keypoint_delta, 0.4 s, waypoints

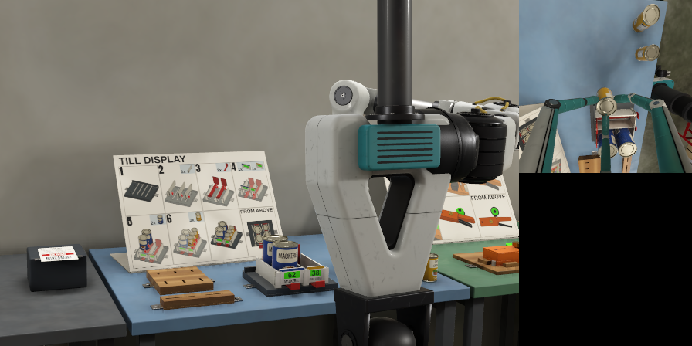R 200 341 1697, -5 99 -12, -15 -13 -98, 35, tips 0 -22 199, 22 13 199, -21 13 199. Base. Camera 1298, 0 14 99, 100 -2 0

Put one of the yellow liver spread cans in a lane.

R412486454504498489474502532t500513496i483490494m517490494 B500500500
